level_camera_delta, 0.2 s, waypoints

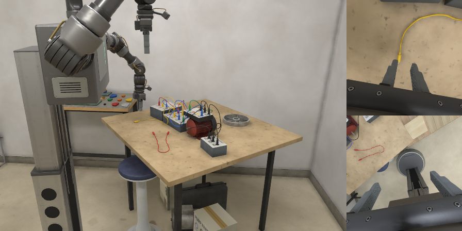R -111 126 1185, 0 100 0, 10 0 -99, 110. L -236 604 1838, -4 100 1, 47 2 -88, 29. Base. Camera 709, 0 34 94, 100 0 0

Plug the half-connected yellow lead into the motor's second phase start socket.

R500500500 L472523499491491510500 B500500500
